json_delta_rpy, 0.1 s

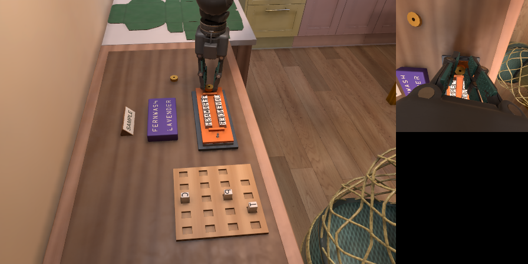R 710 -105 60, 1 0 -100, -100 -2 -1, 22. Camera 630 606 555, 11 -71 -70, -99 -16 1

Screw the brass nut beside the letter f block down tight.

{"arm": {"position": {"x": -2.4, "y": 0.9, "z": 0.0}, "rotation": {"roll": 0.0, "pitch": 0.2, "yaw": -10.8}, "grip": 0.10}}
